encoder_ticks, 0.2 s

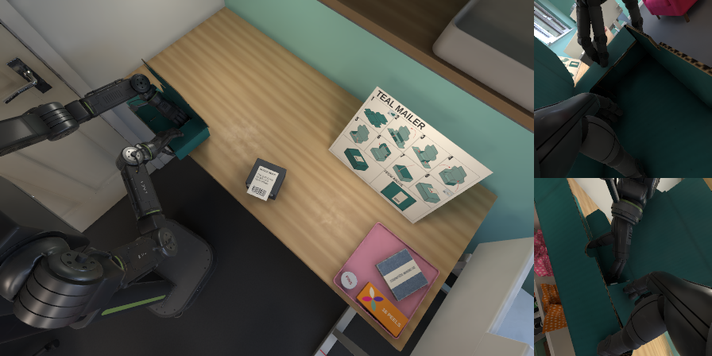R joints 13 -1 -55 92 -38 -70 39, 473 53 865, 36 -25 -90, 91 29 28, 73, tips 14 2 106, 18 88 105, 3 87 105, -11 81 103, -23 81 89. L joints 44 17 -37 41 79 -70 -98, 572 145 811, 11 -6 -99, 5 100 -6, 81, tips 12 12 101, 18 -87 103, 3 -86 105, -11 -86 102, -24 -85 88. Torso joints 813. Base. Camera 273 -484 1736, 29 18 -94, 53 -85 1
2201,2042,1422,3092,1615,1255,2497,73,14,2,106,18,88,105,3,87,105,-11,81,103,-23,81,89,2549,2236,1625,2514,2946,1253,931,81,12,12,101,18,-87,103,3,-86,105,-11,-86,102,-24,-85,88,813,0,0,2048

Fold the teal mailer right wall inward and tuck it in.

2213,2100,1396,3132,1679,1281,2400,58,13,2,106,18,82,107,3,85,106,-11,81,103,-23,82,89,2554,2228,1620,2489,2939,1257,923,72,12,10,102,18,-86,105,5,-76,106,-11,-86,102,-24,-85,87,813,0,0,2048
